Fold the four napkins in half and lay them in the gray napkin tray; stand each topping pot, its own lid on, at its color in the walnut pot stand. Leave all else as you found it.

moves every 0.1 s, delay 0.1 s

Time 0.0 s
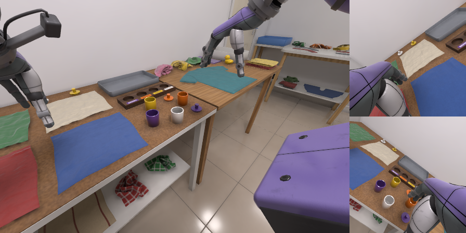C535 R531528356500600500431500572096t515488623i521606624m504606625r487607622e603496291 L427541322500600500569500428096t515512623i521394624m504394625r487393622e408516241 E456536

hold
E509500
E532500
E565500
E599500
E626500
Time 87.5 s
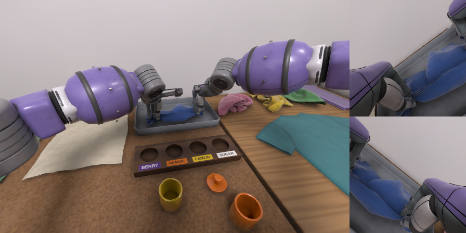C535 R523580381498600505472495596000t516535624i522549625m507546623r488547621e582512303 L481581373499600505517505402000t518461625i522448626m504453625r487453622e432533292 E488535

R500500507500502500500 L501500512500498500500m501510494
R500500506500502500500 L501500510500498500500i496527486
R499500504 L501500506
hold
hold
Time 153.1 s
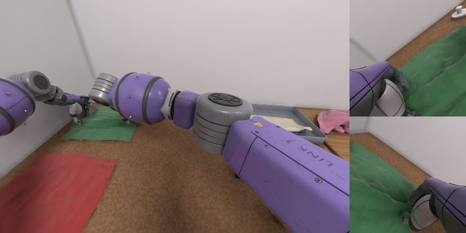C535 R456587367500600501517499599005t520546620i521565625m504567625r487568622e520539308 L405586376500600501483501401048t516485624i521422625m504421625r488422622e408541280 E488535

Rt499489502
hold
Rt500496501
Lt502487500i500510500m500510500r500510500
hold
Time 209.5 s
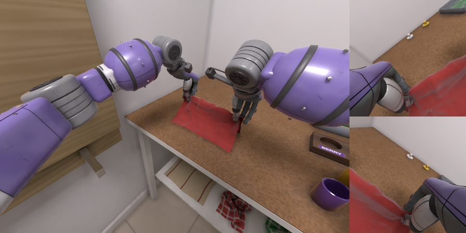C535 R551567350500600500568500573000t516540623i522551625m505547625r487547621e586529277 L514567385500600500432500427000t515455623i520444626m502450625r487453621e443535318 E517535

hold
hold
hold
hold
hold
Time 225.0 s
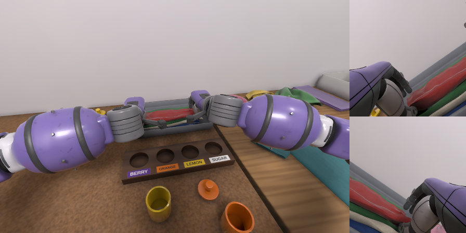C535 R518575373491587548484451586028t515525624i521569625m504568625r488569621e595547296 L468576364492588548516548414029t515475624i521431625m504432625r488431622e410545280 E489535

R504481491492500498500 L501481489493500499500
R503480490492499498500e501483502 L502479488492500499500
R503479490491499498500e503482501 L501478488491499498500
R504480490491500499500e502483501 L501479488491499498500
R504479491491500499500 L501478488491499499500
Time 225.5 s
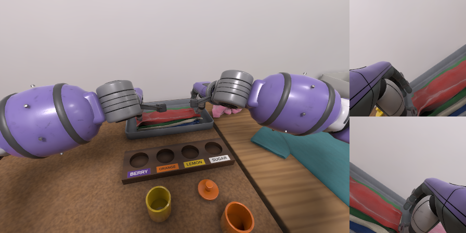C535 R520566368494593536482464591028t515525624i521569625m504568625r488569621e596539297 L469566358494593536517537409028t515475624i521431625m504432625r488431622e410538281 E489535

R504480491491499498500 L501478489491499499500
R504479492491499498500 L500478490490499498500e501481501
R503480493491499498500 L500480490491499498500
R503480493491499498500 L500480491492499498500
R503483494492499498500 L500483492492500499500
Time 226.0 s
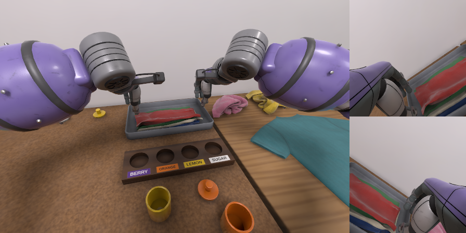C535 R522555362496598520481480596028t515525624i521569625m504568625r488569621e595532298 L469555351496598520520520404028t515475624i521431625m504432625r488431622e411530282 E489535

R503487496494499499500 L500487495494500499500
R501491498496499499500 L500490497496499499500
R501496499 L500496498
L500499499499500500500
L500500500
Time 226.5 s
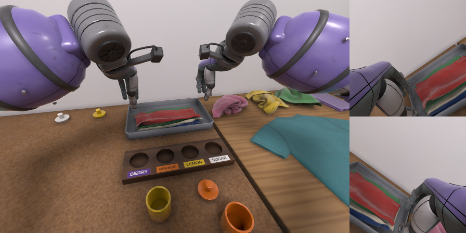C535 R523549360498599510479490597028t515525624i521569625m504568625r488569621e593528299 L469549348498599511521511403028t515475624i521431625m504432625r488431622e412526283 E489535

hold
hold
B500503500
B500507501
B500512501
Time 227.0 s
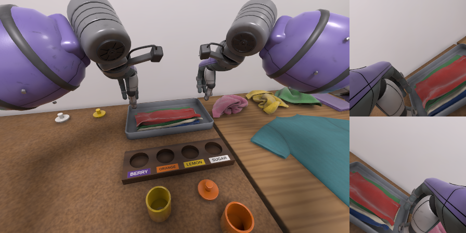C535 R523549360498599510479489597028t515525624i521569625m504568625r488569621e593528299 L469549348498599510521510403028t515475624i521431625m504432625r488431622e412526283 E489535

B500516501
B500520500
B500524500
B500528501
B500531501
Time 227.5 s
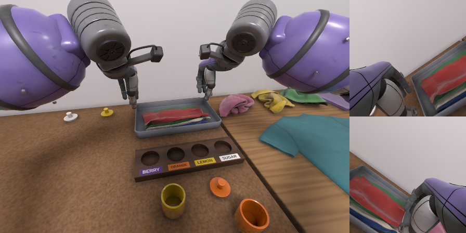C535 R523549360498599510479489597028t515525624i521569625m504568625r488569621e593528299 L469549348498599510521510403028t515475624i521431625m504432625r488431622e412526283 E489535

B501533501
B501536501
B500537501
B500538501
B500538501
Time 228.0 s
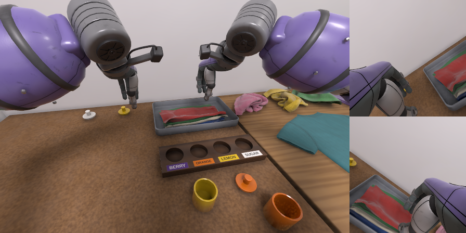C535 R523549360498599510479489597028t515525624i521569625m504568625r488569621e594528299 L469549348498599510521510403028t515475624i521431625m504432625r488431622e412526282 E489535

B501537501
B501536501
B500536501
B500534501
B500531501
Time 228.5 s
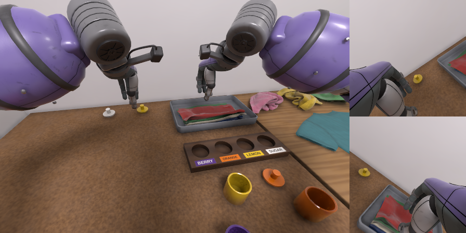C535 R523549360498599510479489597028t515525624i521569625m504568625r488569621e594528299 L469549348498599510521510403028t515475624i521431625m504432625r488431622e412526282 E489535

B500527501
B500523501
B500520501
B500516500
B501511500
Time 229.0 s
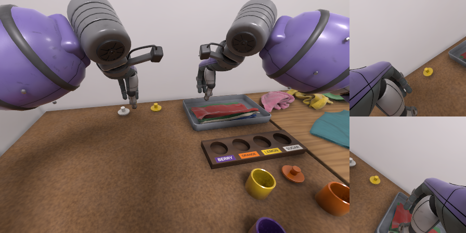C535 R523549360498599510479489597028t515525624i521569625m504568625r488569621e594528299 L469549348498599510521510403028t515475624i521431625m504432625r488431622e412526283 E489535

B501506500
hold
hold
hold
hold
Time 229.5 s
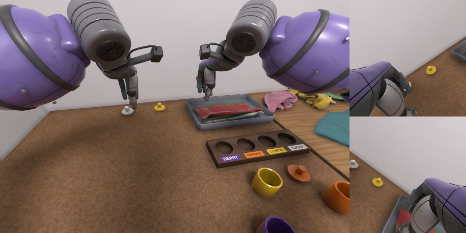C535 R523549360498599510479489597028t515525624i521569625m504568625r488569621e594528299 L469549348498599510521510403028t515475624i521431625m504432625r488431622e412526283 E489535

hold
R498500502t500495500i500504500m500505500r500505500 L498500502t500505500i500495500m500495500r500495500
R495500503i500505500 L497500503500501500500
R493500505500499500500 L494500505
R492501506 L493501507500501500500i500499500
R489501507499498500500 L492501509499501500500
